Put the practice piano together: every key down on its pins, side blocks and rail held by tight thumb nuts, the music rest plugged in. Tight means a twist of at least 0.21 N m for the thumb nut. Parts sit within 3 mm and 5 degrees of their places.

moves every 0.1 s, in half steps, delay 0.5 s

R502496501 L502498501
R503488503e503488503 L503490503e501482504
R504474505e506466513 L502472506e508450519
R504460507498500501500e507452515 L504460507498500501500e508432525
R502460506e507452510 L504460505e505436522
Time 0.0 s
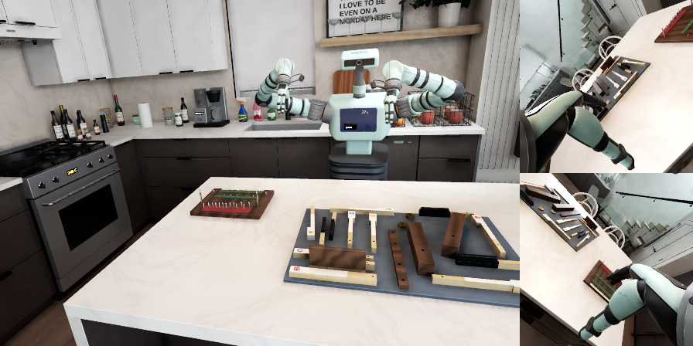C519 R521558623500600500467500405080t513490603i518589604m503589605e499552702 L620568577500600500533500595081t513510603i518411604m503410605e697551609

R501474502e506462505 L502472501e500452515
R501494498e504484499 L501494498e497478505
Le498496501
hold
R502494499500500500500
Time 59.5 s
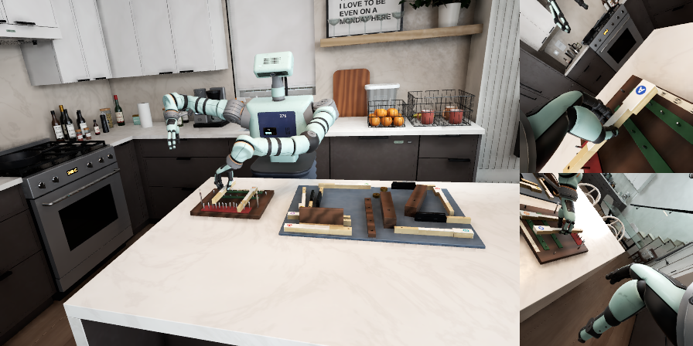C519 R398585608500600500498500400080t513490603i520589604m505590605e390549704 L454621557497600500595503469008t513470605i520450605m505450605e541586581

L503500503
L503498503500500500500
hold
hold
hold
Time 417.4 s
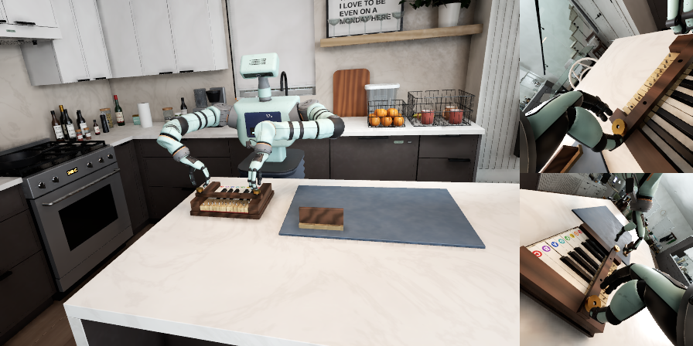C519 R432610546500600500593500463034t513516604i520563605m505563605e400567625 L487610531499600500536500593034t513484604i520437605m505438605e566572579

R501496504500494500500 L501496502500492500500
R501496502500470500500e546516474 L502498501500456500500
R501496502500450500500 L501498502500418500500
R501500504500462500500 L499496502500398500500e417466495
L499496502499394498500
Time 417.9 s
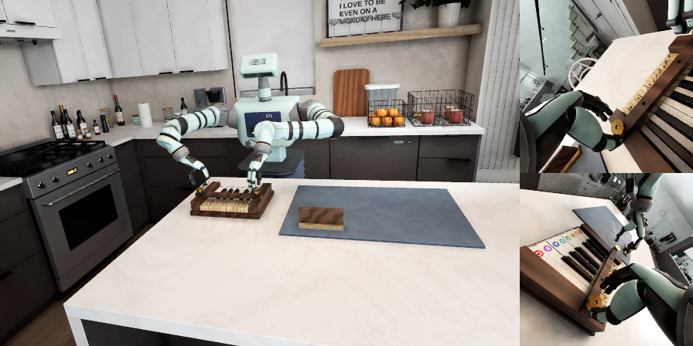C519 R432610547500600500593500463034t513516604i520563605m505563605e400567625 L486610532499600500536500593034t513484604i520437605m505438605e566572579

R502496506501496502500 L499494504499394498500
R500498506 L499494504499402498500
R500504506e515512494 L499500504498438499500
R501510504e517516495 L499508502
R502512501 L501512502
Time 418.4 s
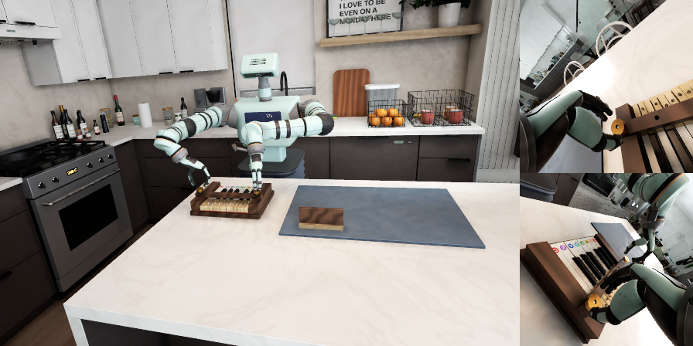C519 R432610546500600500599500489034t513516604i520563605m505563605e411569619 L487611531499600501466499594034t513484604i520437605m505438605e550565578

R503512503 L502512501
R504510505 L502510501
R502508506 L501508504
L501504504
R500500508e506512498 L501500504
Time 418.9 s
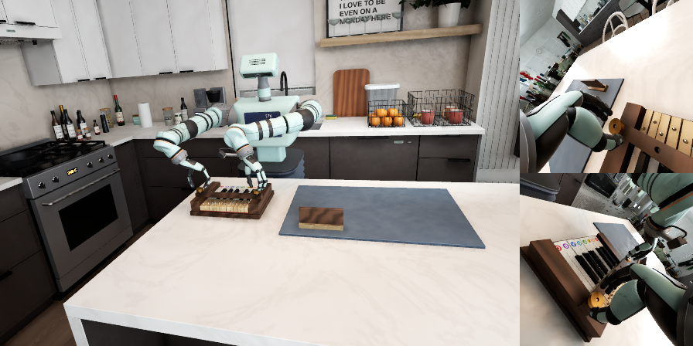C519 R431613546500600500599500490034t513516604i520563605m505563605e413570618 L486613532499600500427500568034t513484604i520437605m505438605e537563581

hold
hold
hold
hold
hold
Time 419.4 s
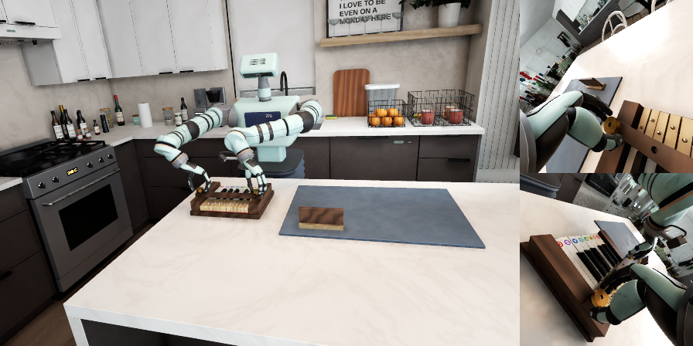C519 R431615546500600500599500490034t513516604i520563605m505563605e414573618 L486615531500600499427500568034t513484604i520437605m505438605e537564580

R504496505
R504496507 L503496503
hold
R502496508
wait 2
Rt500503500i500497500m500497500 Lt500498500i500502500m500503500
Rt500505500i500495500m500495500 Lt500495500i500504500m500505500
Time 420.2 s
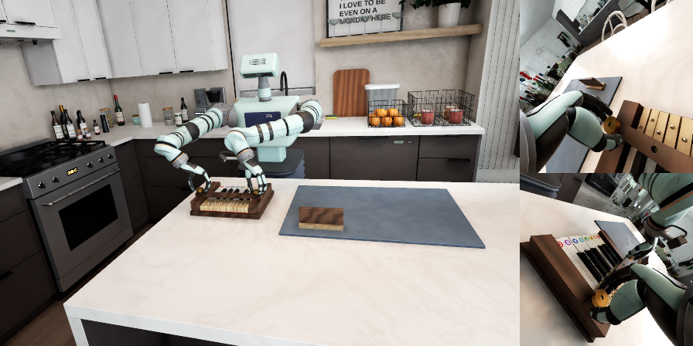C519 R431615546500600500599500490034t513516604i520563605m505563605e413573618 L486615532500600499427500568034t513484604i520437605m505438605e537564580

Rt500505500m500495500 Li500504500m500505500
Rt500505500i500495500m500495500 Lt500496500i500504500m500505500
Rt500504500i500495500m500495500 Lt500496500i500504500m500505500
Rt500499500i500495500m500495500 Li500504500m500500499
Rt500502499i500499499m500499499 Lt500501500i500504500m500499499
Rt500508498i499498499m500498498 Lt500498500i499500500m500503499
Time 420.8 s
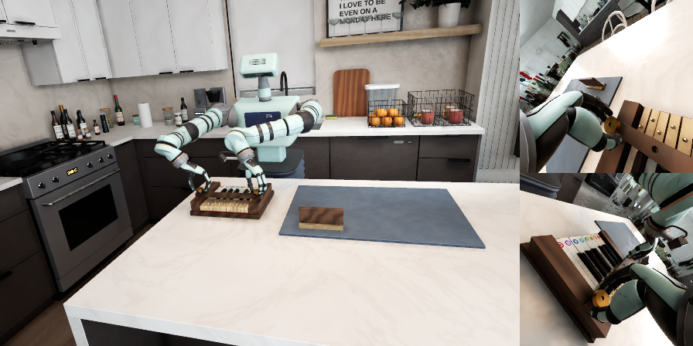C519 R431615546500600500599500490028t513519604i520559605m505560605e413574618 L486615531500600499427500568028t513481604i520440605m505441605e537564580

Rt501513497i499496499m500496498 Lt500493498i499502499m500506499
Rt501513497i499495499m500495498 Lm500505499
Rm500494498 Lt501492498i500503499
Ri499494498 Li500504499m500505498
hold
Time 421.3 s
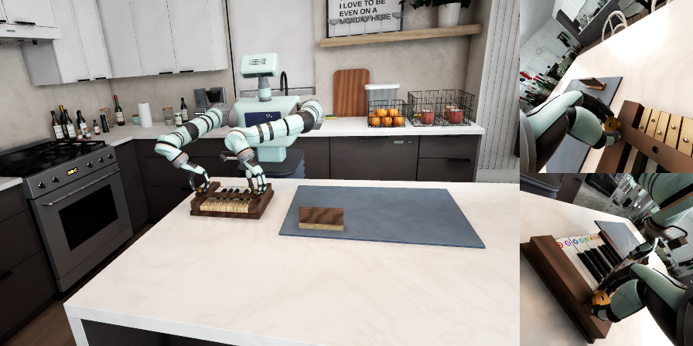C519 R432615546500600500599500490023t513520604i520556605m505556605e413574618 L486615531500600499427500568024t513479605i521444605m505442605e537564580

hold
R501496504500526500500 L501498504500536500500t500492498
R501496504500554500500 L501498504500574500500m500506498
R502496506498568501500 L501496504500588500500t500491498
R502496506498574499500 L501496504500592500500t500490497i499504499
R501496504499580498500 L501496504500592500500i499505499m499507498
R501496504499586498500 L501498504500592500500
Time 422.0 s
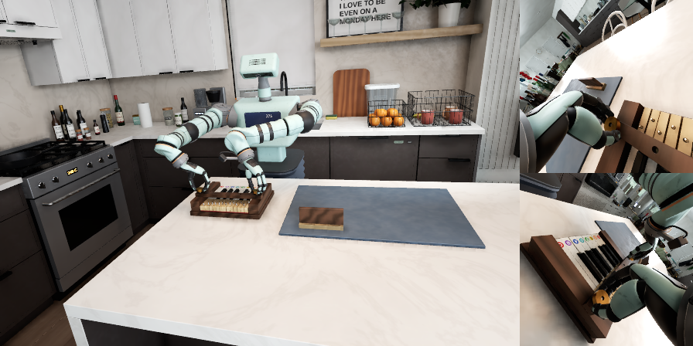C519 R431615546500600500598500482021t513522604i520556605m506556605e409575620 L486615531500600500435500576021t513477604i520444605m506444605e540565580

R501496504498594499500 L501496504501590502500
R501496504498598501500 L501496502501586502500
R502496506498594499500 L501496502501584502500
R501496504498586499500 L501496504501582502500
R501496504500584500500 L501496504500584500500
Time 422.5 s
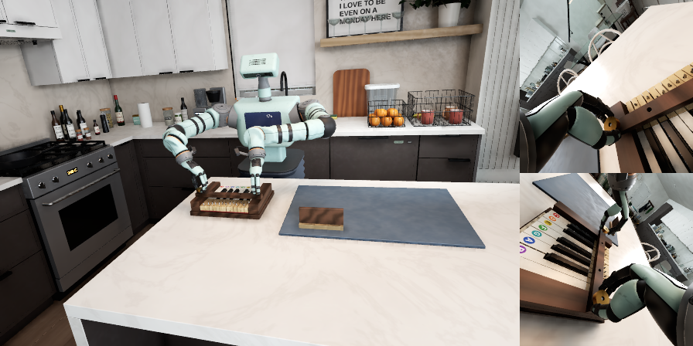C519 R431615547499600501563501422021t512522604i520555605m506556605e392576632 L486615532501600500514500599020t514477604i520444605m505444605e561572579

R501496504500586500500 L501496502500588500500
R501496504500590500500e554472457 L501496502500590500500
R501496504501594502500 L501496504498588501500t498489498i499503499
R501496504501596502500 L499496504500586500500
R501494504501592502500 L499496504500578500500
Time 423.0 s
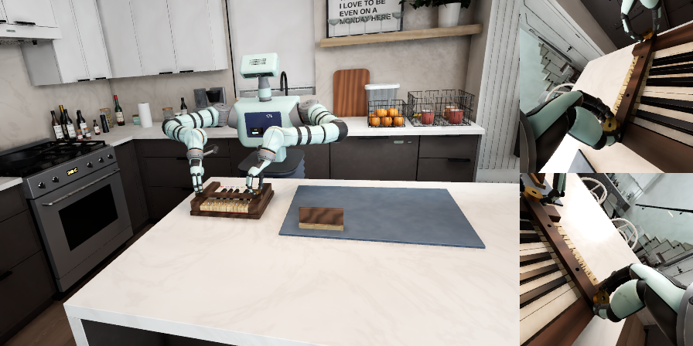C519 R432615547500600500482500402020t512523604i520556605m506557605e392568631 L486615532500600500581500558020t514477604i520445605m504444605e570577580

R502494506499558502500 L499496504498548501500
hold
R502494506501504502500
L499496504499500498500
hold
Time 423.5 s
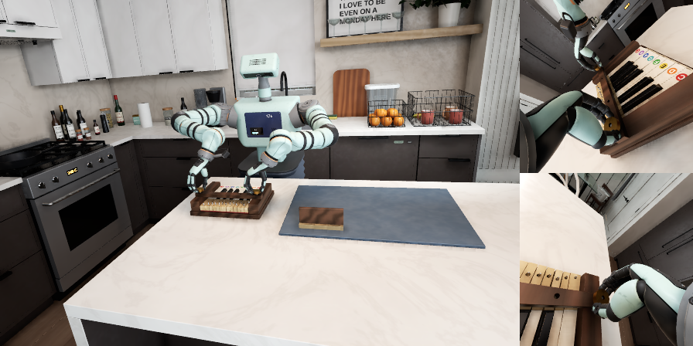C519 R431615546501600500413501450020t513523604i520556605m506557605e409561620 L486615531499600501598501482020t513478604i520444605m505445605e556579579

hold
R501494504500498500500t501507498i499495499m499494498 L501496504499498498500t498491498i500502500m501504499
R499494502500488500500t500502500i500498500m500498500 L501496504499490498500t499497500i500501500m500501500
R499494504500454500500t500499500i500501500m500501500 L501496504499456498500t500501500i500499500m500499500
R501494504500420500500t500499500i500502500 L501496504499422498500t500501500i500499500
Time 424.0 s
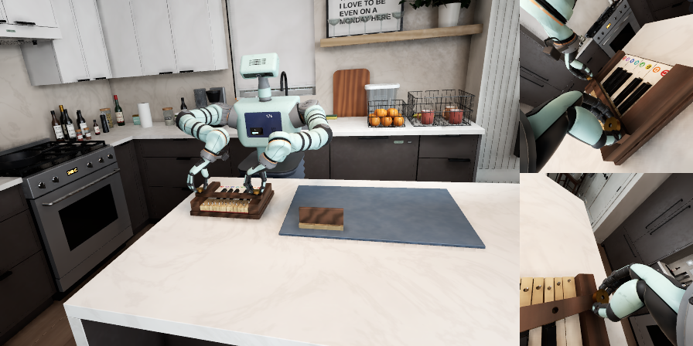C519 R432615547500600500409500458020t513524604i520557605m506557605e411561619 L486615531499600501597501475020t513478605i520445605m505445605e554579579

R499496504500404500500t499499500i500503500m500503500 L501498504499406498500t501502500i500498500m500499500
R499498502499398498500t499498500i500503500m500503500 L501498504498402501500t501503500i500498500m500498500
R499498502499398498500t499494500i500505500m500506500 L501498504499402502500t500506500i500494500m500494500
R499498502499400498500i500505500 L501498502501404502500i500494500m500493499
R499498502499402498500t500495500i500503500m500503500 L501496502500404500500m500495499
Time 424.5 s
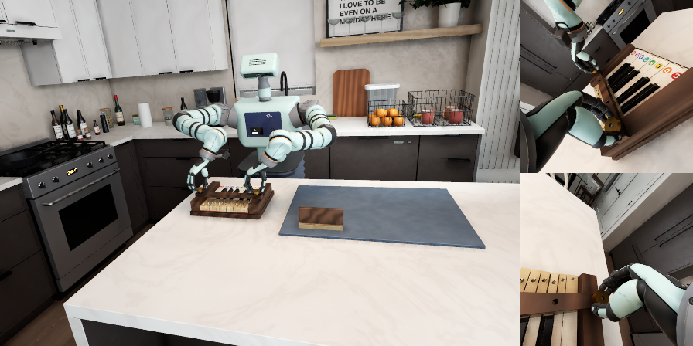C519 R432615547499600500428500431023t514522604i520558605m505558605e403563623 L486615531500600501600500506024t513479605i520443605m505443606e562580580

R498496501499400498500t500497500 L499498502500404500500
R498496501499400498500 L501496502498404501500
R498498501499400498500 L501496502499402498500
R500498500499402498500 L501496502499402498500
R502498501499404498500 L501496502499402496500
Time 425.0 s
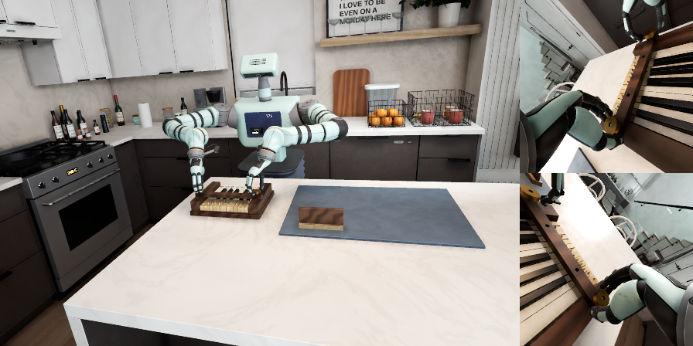C519 R432615547499600501513501401035t513516604i520564605m505564606e390570633 L486615532500600501556499583036t513485605i520437605m505436605e569573580

R502496501498412499500 L501496504499402496500
R503496503498426501500 L501496504499408498500
R506498505501452502500 L503496503499438498500
R506498507501476502500 L505496503499470498500
R506496507501490502500
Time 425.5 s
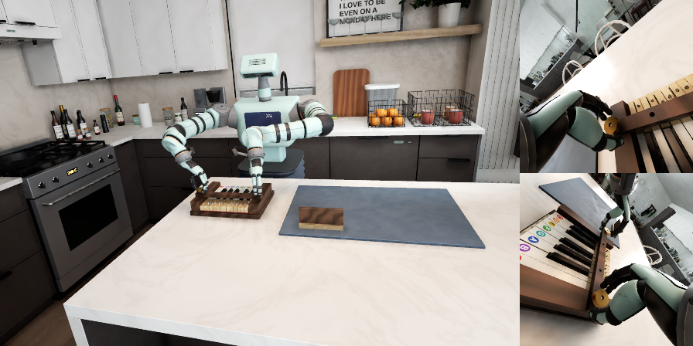C519 R431615546500600500587500451036t513515604i520564605m505564606e398577627 L486615531499600500468499595037t513485605i520436605m505436605e551567578

hold
L501498504
hold
hold
hold
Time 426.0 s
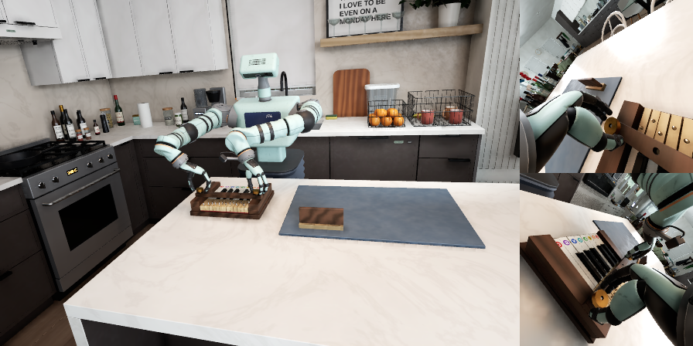C519 R432615546501600500599499490036t513515604i520564605m505564606e413574619 L486615531499600499427500568037t513485605i520436605m505436605e537564580

R502496506t500505500i500495500m500495500 L503496503500498500500t500493499i500505500m501504500
hold
Rt500505500i500495500m500494500 Lt500494500m500504500
Rt500504500i500495500m500494500 Lt500497500i500504500m500504500
Rt500499500i500495500m500494500 Lt500502500i500504500m500504500
Ri500495500m500494500 Li500504500m500504500
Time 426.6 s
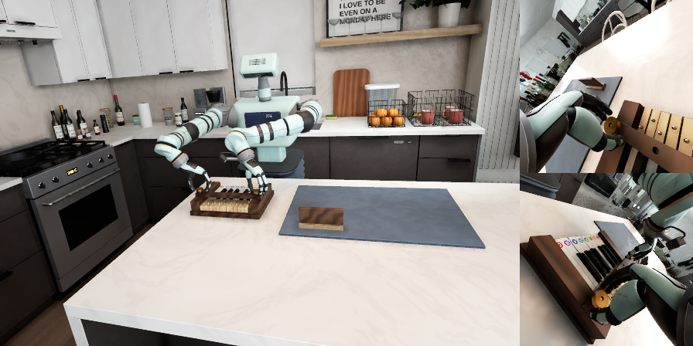C519 R432615546501600500599499490036t513515604i520564605m505564606e413574618 L486616531500600499427500568037t513485605i520436605m505436605e537564580

Ri500495500m500494500 Li500505500m500504500
Rt500503500i500499500m500498499 Li500499500m500504500
Rt500508499i499497499m500497498 Lm500504500
Rt501513497i499496498m500496497 Lm500502500
Rt501513497i499495498m500495497 Lt500496500i499504500
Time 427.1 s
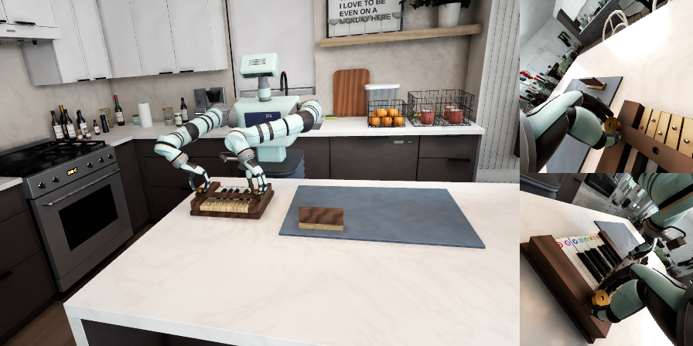C519 R431615546501600500599499490024t513519605i520556606m505556606e413574618 L486615531500600499427500568025t513480604i520443605m505442605e537564580

Rt501513497i499493498m499493498 Lt500492499i499507499m500503499
Rt500508499i500495499m499495499 Lt501490498i499507498m500504498
Lt500492498i500505498
Rm500495498 Lt500494499
R501496504499514502500 L501496504500520500500i499505499
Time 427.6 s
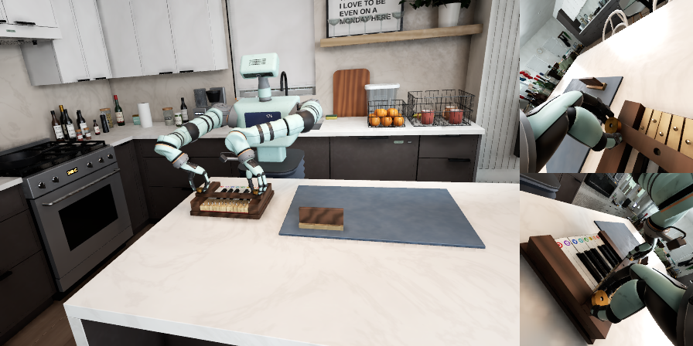C519 R432615546501600500599499490021t513520604i520554605m506554605e413574618 L487615531500600499427500568025t513482604i520443605m506445605e537564580

R501498504499538502500 L501498504500556500500
R500498506500558500500t500510497e427516542 L501498504500582500500e576516488
R500498506499568498500t500511497 L501498504500590500500t500492498
R502498506499576498500t501512497i498494498m500493498 L501498504500592500500t499491498i499506499m500504499
R501496504499584498500t502512497m500493497 L501496504501592502500i499507498m499505498
R499496504500592500500 L501496504501592502500t499491498
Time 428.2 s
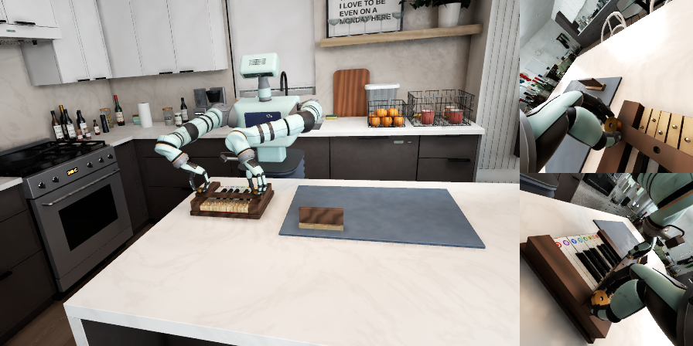C519 R432615546499600500598501481021t513520605i521553605m505553605e406576622 L487616531500600500435500576022t513479604i520445605m506445605e542565579

R502498506498598501500 L503496503501590502500
R502496506498596499500 L503496503501586502500
R502496506498588499500 L503496503501582502500
R502496506500584500500 L503496503501584502500
R502496506500586500500 L503496503498588501500
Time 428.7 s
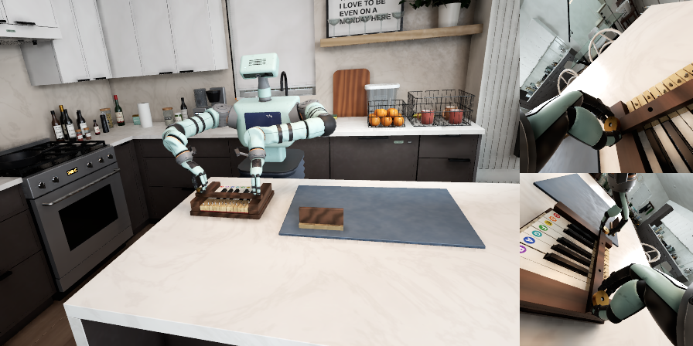C519 R432615546499600501563501422020t512521604i520553605m505554605e391573633 L486616531500600500514500599021t514478604i520445605m505445605e563571579

R502496506500590500500 L503496503498588501500
R504496505501592502500 L503496503501588502500t498492498
R504496505501596502500 L503496503502586501500
R504496505501598502500 L503496503500584500500
R504496505501576502500 L503496503500564500500
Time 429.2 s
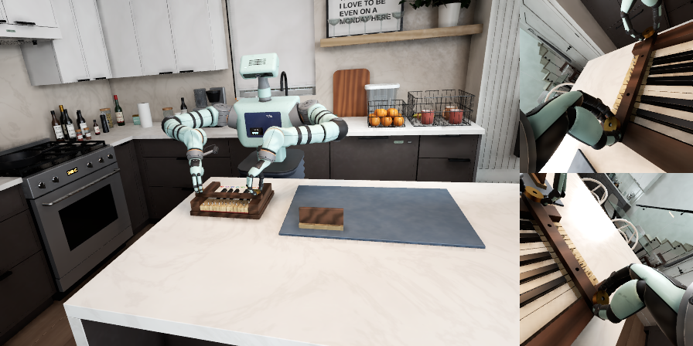C519 R431615546500600500483501402020t512522604i520554605m506555605e393565630 L486616531500600501582499558021t514478604i520445605m505445605e570576580

R504496505499536504500 L504496505500530500500
R504496505501510502500
hold
hold
R503494503500498500500t500505499i499496499m500495499 L501494504500498500500t499496499i500504499m500503499
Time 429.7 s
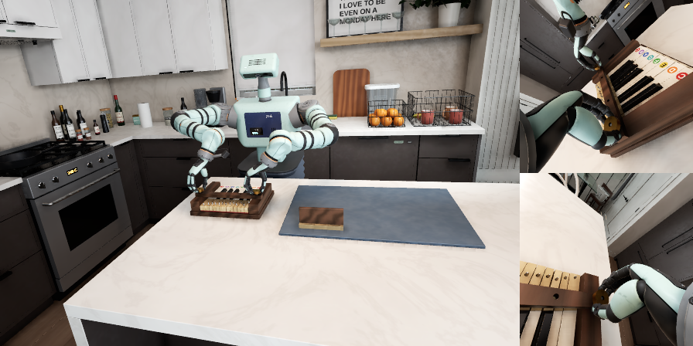C519 R431615546501600500414501449020t513522604i520554605m506555605e410560620 L486616531500600500598500482021t514478604i520445605m505445605e555579579

R501494504500490500500t500501500i500499500m500499500 L501494504500490500500t501500500i500500501m500501500
R501496504500456500500t500499500i500501500m500501500e467504516 L501494504500456500500t500501500i500499500m500499500
R501496504500420500500t500499500i500502500m500502500 L501496504500422500500t500501500i500498500m500498500
R501496504500402500500t500498500i500502500m500502500 L501496504500406500500t500502500i500498500m500498500
R499496504499400498500t500497500i500503500m500503500 L501496504501402502500t500503500i499497500m500497500
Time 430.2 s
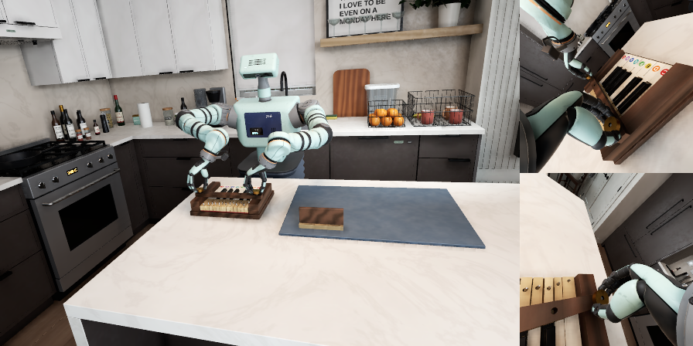C519 R431615546500600500410500457020t513522604i520554605m506555605e411560619 L486616531500600500597500475021t513478604i520445605m505445605e554578579

R499498502499400498500t500494500i500507499m500508499 L499496504501404502500t500505500i499493500m500494500
R499498502499400498500t499495500i500508499m500508499 L499498502501404502500i500494499
R499498502499400498500i500505500m500505499 L501498502500404500500t500504500m501496500
R498498501499402498500i500501500m500501500 L499496502498404501500i500499500
R498496501499402498500m500499500 L499496502498402501500
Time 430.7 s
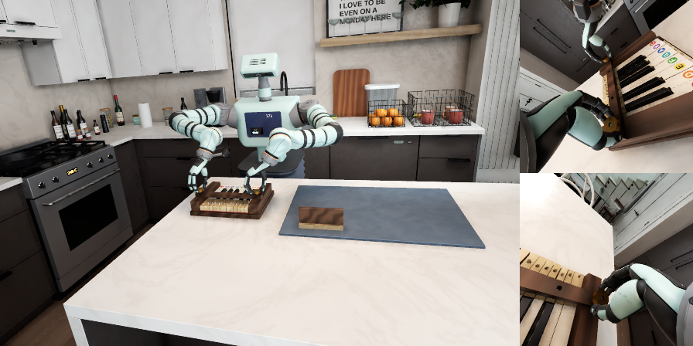C519 R431615547499600501450500413026t513520604i520558606m506558606e396563628 L486615531501600500594499534026t513480604i520442606m505442605e569576580

R498498501499400498500 L501498502500402500500
R500498500499400498500m500499500 L501498502499402498500
R502496501499404498500 L501496504501402498500
R503496503499414498500 L501496504501402498500
R503498503500426500500 L501496504499408498500
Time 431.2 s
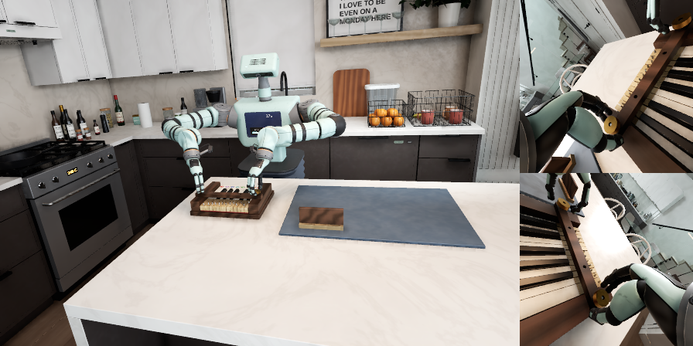C519 R431615547499600501540501408038t513515604i520565605m506565605e390572633 L486615531499600500531500595037t513485604i520436605m505436605e563568579

R506500505501450502500 L501496504499438498500
R506498507501474502500 L504498505499470498500
L504498505
L503496503500498500500
L501496504
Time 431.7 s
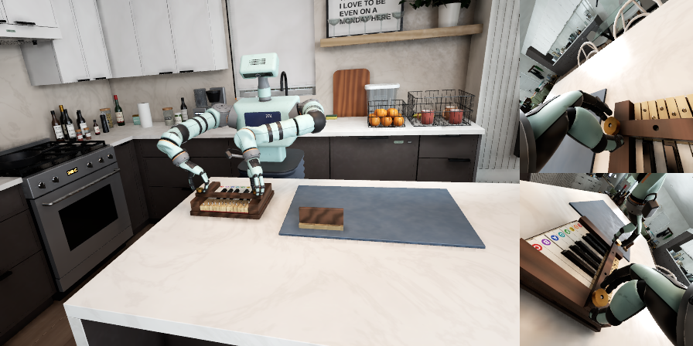C519 R431615546501600500596499472037t513514604i520564605m506564605e407575621 L486616531499600500443500582037t513486604i520436606m506436605e541563580

hold
Rt500503500i500498500m500497500 Lt500497500i500503500m500503500
Rt500505500i500496500m500495500 Lt500495500i500506500m500505500
Ri500496500m500495500 Lm500505500
Rt500504500i500496500m500495500 Lt499496500i500506500m500505500
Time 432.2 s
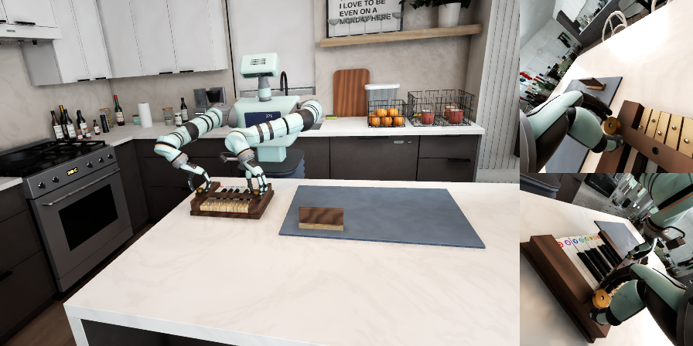C519 R431615546500600500599500490037t513514604i520564605m506564605e413573618 L486616531500600499427500568037t513486604i520436606m506436605e536562581

Rt500504500i500496500m500495500 Lt499497500i500506500m500505500
Ri500496500m500495500 Lt500497500i500506500m500505500
Rt500504500i500496500m500495500 Lt500497500i500501499m500503500
Rt500499500i500496500m499500500 Lt501500500i500503499m500501499
R502498506i500496500m500501500 Lt501495499i500505499m500502499
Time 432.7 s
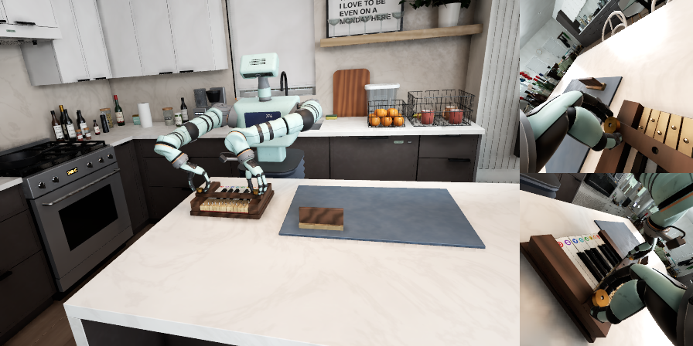C519 R431615546500600500599500489028t513519604i520560605m506559605e413573618 L486616531500600499427500568027t513481604i520442606m506441605e536562581

R502498506t500504499i499500500m500498499 Lt501491498i499507499m500505498
Rt501509498i499498499m500495498 Lt501488497i499508498m500506498
hold
Rt501507499m500497499 Li499509497m499506498
Rt501508498m500496499
Rt501509498i500497499
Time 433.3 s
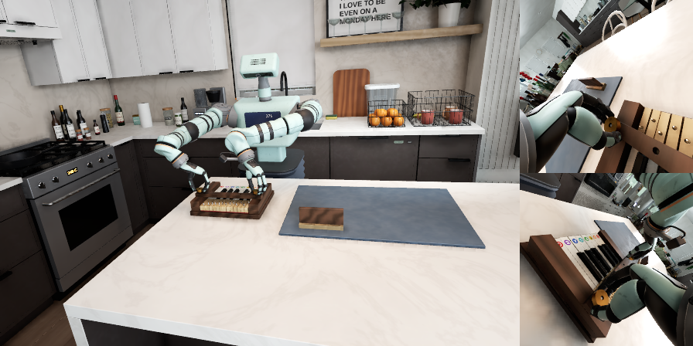C519 R431615546500600500599500489023t513520604i520556605m505555605e413573618 L486616531500600499427500568022t513479604i520445606m506445605e536562581

Rm500495499
hold
R502496506500504500500t501509498i499496499 L501496504500506500500
R502496506500526500500t501510498 L501496504500536500500
R502496506498550501500 L501496504500570500500
R502496508498564501500t501511498e426510545 L501498504500588500500
R502496506499572498500t501512497i499495499m499494497e436498544 L501496504500592500500
R502496506499580498500 L501496504501594502500
R501496504500586500500t502512497 L501498504501592502500e572522504
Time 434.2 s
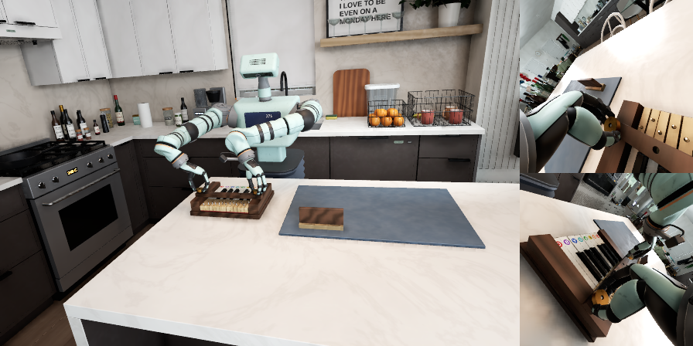C519 R431615546500600500598500481021t513521604i520555605m506554605e409575620 L486616531500600499436500576020t513478604i521446605m505445605e540563580

R501496504500594500500 L501496504500588500500
R502496506498598499500 L503496503500586500500
R504496505498592499500 L503496503501584502500t499489497i498508498
R503496503498586501500 L503496503501582502500
R503496503498584501500 L503496503501584502500
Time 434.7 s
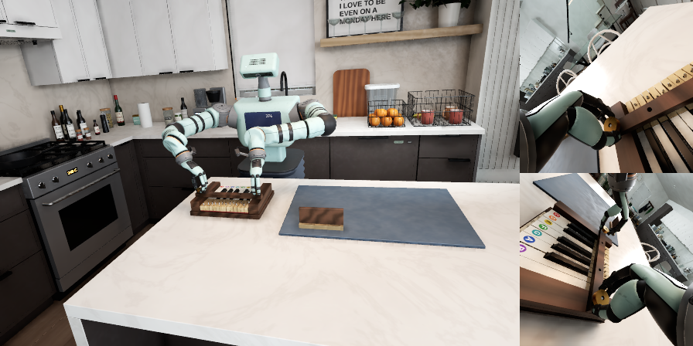C519 R431616546499600501563501422020t512522604i520555605m505555605e391572632 L486616531500600500515500599020t513478604i521446605m504445605e562569579

R503496503500586500500 L503496503501588502500
R503496503500592500500 L503496503500588500500
R503496503501596502500 L502496501502588499500
R503496503501598502500 L502496501502586499500
R502496501501592502500 L503496503501576502500
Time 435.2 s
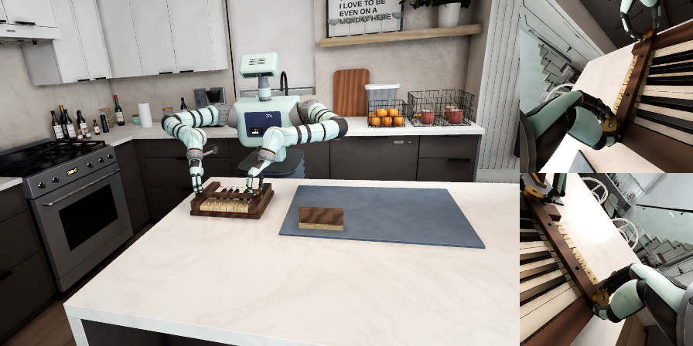C519 R431616547500600500483500401020t512522604i520556605m505555605e392563631 L486616531500600500582500558020t513478604i521445606m504445605e570574580

R502494501501558504500 L501496504501546502500
L501496504500516500500
hold
hold
Rt501505499i500497499m500497499 Lt500495499i499504499m501503499
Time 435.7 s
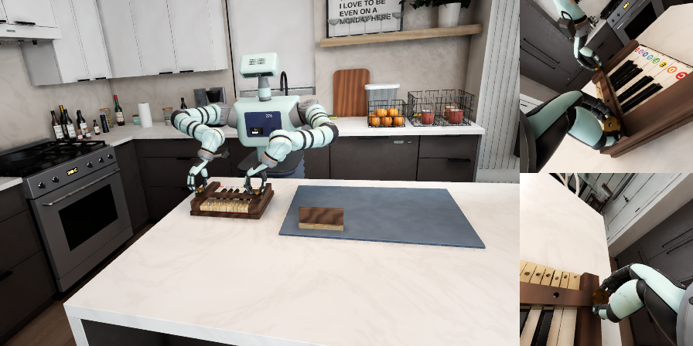C519 R431616547501600500413501450020t512522604i520556605m505555605e409558620 L486616531500600500598500482020t513478604i521445606m504445605e557578579

R501494502500490500500t499500500i500500501m500500501 L501494504500490500500t500499500i500499500m500500501
R501494502500454500500t500499500i500501500m500501500 L501494504499456498500t500501500m500499500
R501496504500418500500t500499500i500502500m500502500 L501494504499422498500t500501500i500498500m499498500
R501496504499402498500t500498499i500502499m500502499e425520543 L501496504500406500500t500502500i500498500m500498499
R499496504499400498500t500497500i500503500m500503500 L499496504501404502500t500503500i500498500m500497500
R499498502499400498500t501494500i500506500m500507499 L499496504501404502500t500507500i500492500m500493500
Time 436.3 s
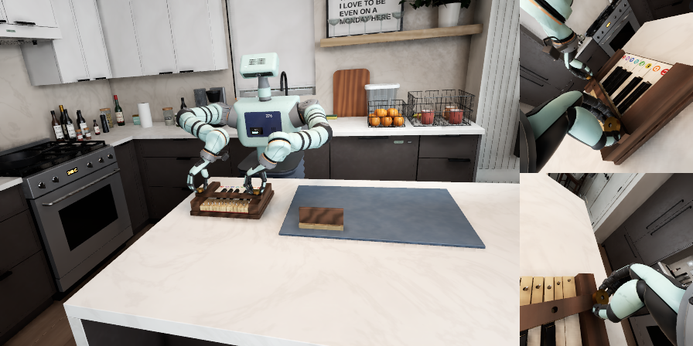C519 R431615547500600501410500456021t512522604i520556605m505555605e411558619 L486616531500600500597500476021t513478604i521445606m505445605e555578579

R499498502499400498500m501507500 L499498504501404502500t500505500i499493499m501494500
R499498502499402498500m501504500 L499498504501404502500i499495499
R498498501499402498500 L501496502498404501500
R498498501499400498500 L501496502498404501500
R501498502501400498500 L501496502500402500500
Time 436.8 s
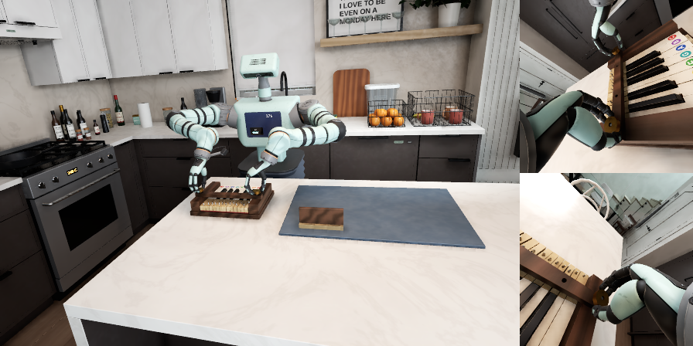C519 R432615547499600501468501405027t512519604i520559605m504559605e394563630 L486615531501600500587499550027t512481604i521441606m504441605e570573580

R501498502501402498500 L501496502499402498500
R502498501499404498500 L501496502499400498500
R502496501499414498500 L501496502501400498500
R503496503500428500500 L501496504501408498500
R506498505501452502500 L502496506499438498500
